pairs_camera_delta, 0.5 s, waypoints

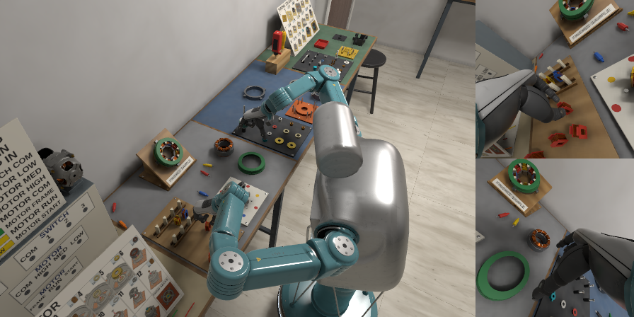R 59 -108 1420, 0 70 71, -87 -36 35, 72, tips 16 -12 123, 15 106 124, 6 43 74. L -107 219 1201, 0 70 71, 97 18 -18, 8, tips 15 -30 124, 15 -63 126, 7 -43 74. Base. Camera 1062, 0 -70 -71

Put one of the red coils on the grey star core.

R: position x=+0 y=-1 z=+0 rotation rx=-0.2 ry=-0.3 rz=-0.3 grip=+1 thumb thumb_x=+0 thumb_y=+1 thumb_z=+0 index index_x=+0 index_y=+1 index_z=+0 middle middle_x=+0 middle_y=+0 middle_z=+0 | L: position x=+0 y=+3 z=+3 rotation rx=+0.0 ry=-0.8 rz=-0.6 grip=-8 thumb thumb_x=+1 thumb_y=-7 thumb_z=-1 index index_x=+1 index_y=+10 index_z=-2 middle middle_x=+0 middle_y=+0 middle_z=-1 | base forward=+0 left=-1 turn_left=+0.0
